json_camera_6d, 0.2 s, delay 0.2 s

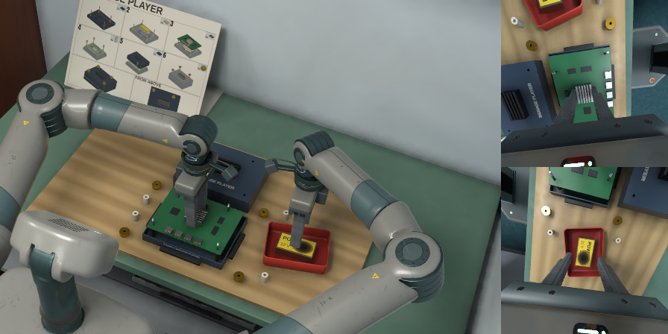R 114 146 1701, -7 69 72, 31 -67 67, 64. L -128 113 1741, -7 69 72, -38 65 -66, 36. Base. Camera 2214, 7 -69 -72
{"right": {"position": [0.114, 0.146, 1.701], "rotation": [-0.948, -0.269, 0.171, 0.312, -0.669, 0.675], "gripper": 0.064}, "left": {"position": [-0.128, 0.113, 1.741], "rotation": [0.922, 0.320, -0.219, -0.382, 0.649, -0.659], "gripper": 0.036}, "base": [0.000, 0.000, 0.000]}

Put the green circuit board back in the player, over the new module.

{"right": {"position": [0.114, 0.146, 1.701], "rotation": [-0.948, -0.269, 0.172, 0.312, -0.669, 0.674], "gripper": 0.064}, "left": {"position": [-0.129, 0.120, 1.748], "rotation": [0.922, 0.319, -0.221, -0.382, 0.648, -0.658], "gripper": 0.025}, "base": [0.000, 0.000, 0.000]}
